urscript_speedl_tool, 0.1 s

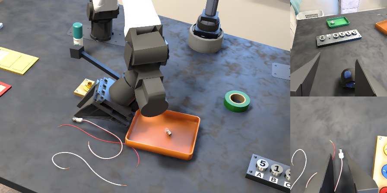R -104 663 706, -57 82 1, 7 4 100, 30. L 470 600 686, -57 42 -71, -71 19 68, 75. Camera 705, 4 66 75, 100 -6 0

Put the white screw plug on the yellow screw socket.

speedl(in_tool([-0.037, 0.009, 0.060, -0.09, 0.05, 0.02]), a=5) # right
rq_move(169) # right
speedl(in_tool([0.000, 0.000, 0.000, 0.00, 0.00, 0.00]), a=5) # left
rq_move(0) # left
